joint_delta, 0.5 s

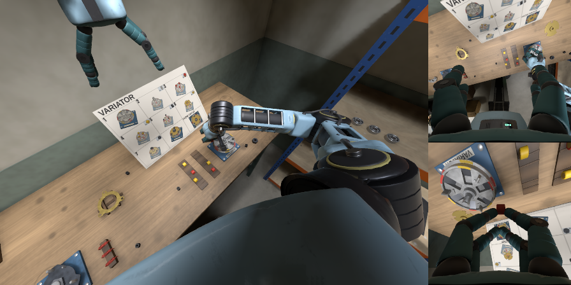R joints 41 53 -58 126 -139 88 155, 455 -190 119, 40 -3 -91, 6 100 0, 9, tips 18 -10 131, 19 15 131, -19 5 130, -19 -6 130. L joints 137 1 -115 59 -39 98 -39, 472 -3 454, 0 0 -100, 0 -100 0, 112, tips 19 66 131, 19 -66 131, -19 -66 131, -19 66 131. Torso joints 783. Base. Camera 117 -33 620, 49 -25 -83, -45 -89 0

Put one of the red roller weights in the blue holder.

R463575539445515434505491t500508497i500486495m500489495r500511495 L500501500501500500500500 B500500500
